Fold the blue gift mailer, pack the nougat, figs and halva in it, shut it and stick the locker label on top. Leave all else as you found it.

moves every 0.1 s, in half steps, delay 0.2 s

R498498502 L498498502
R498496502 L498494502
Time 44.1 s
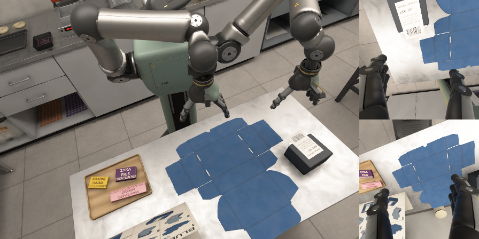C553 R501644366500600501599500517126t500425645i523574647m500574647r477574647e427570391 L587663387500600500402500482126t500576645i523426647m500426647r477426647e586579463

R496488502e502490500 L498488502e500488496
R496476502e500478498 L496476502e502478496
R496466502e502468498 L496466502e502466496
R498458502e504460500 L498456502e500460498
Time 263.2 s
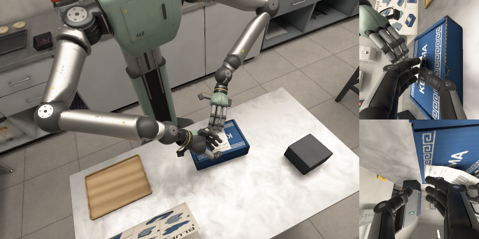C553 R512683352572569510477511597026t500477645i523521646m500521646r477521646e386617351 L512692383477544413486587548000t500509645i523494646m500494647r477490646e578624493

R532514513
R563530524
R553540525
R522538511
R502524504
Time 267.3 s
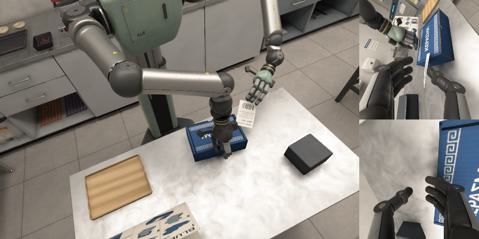C553 R519694355506596471477529593026t500477645i523522647m500521646r477521646e447598363 L554684409445533423485587548029t500525645i523479647m500479647r477479647e579605523

R491498532e512478508 Lt500498500
R489500534
R489502534
R489502532r500502501
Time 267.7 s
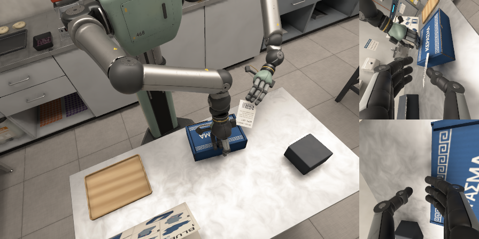C553 R518694359507596471478530593026t500477645i523521647m500521646r477520646e449594364 L554684409445533423485587548027t500523645i523479647m500479647r477479647e579605522

R491502534m500502501e512492508
R491502536e518482514
R489502536r500504501e516488512
R489502534i500503500m500503501
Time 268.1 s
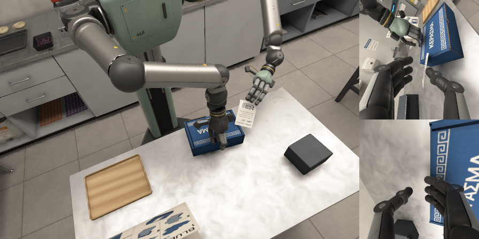C553 R517694366507596471478529593024t500477645i523520646m500519646r477519646e450593365 L554684409445533423485587548026t500523645i523479647m500479647r477479647e579605522

R489504534i500503501m500504502r500505502
R489504534i500503501
R491504534r500506502e514496512
R491506534i500504501m500505501e520484517
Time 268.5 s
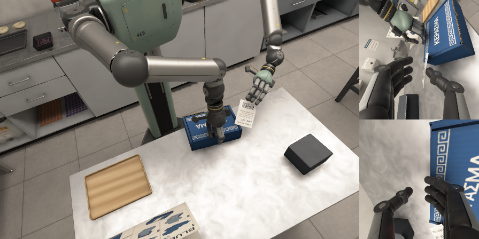C553 R515694373507596471478530593024t500477645i523520646m500519646r477519646e451591366 L554684409445533423485587548026t500523645i523479647m500479647r477479647e579605523

R493506524e516490514
Rm500506501r500507501e506498506
Ri500505501
Rm500506502r500508502
